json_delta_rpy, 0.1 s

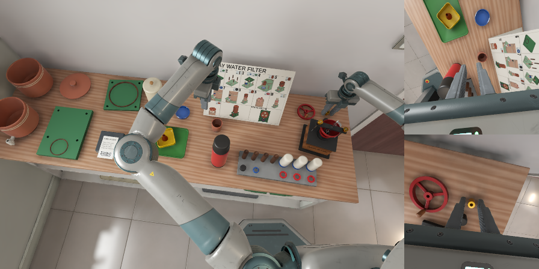R 738 -259 715, 0 0 -100, -9 -100 0, 30. L 632 356 1000, 0 0 -100, 94 -33 0, 25. Base. Camera 140 375 1827, 40 0 -92, -1 -100 0

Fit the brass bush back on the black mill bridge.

{"right": {"grip": 0.00}}
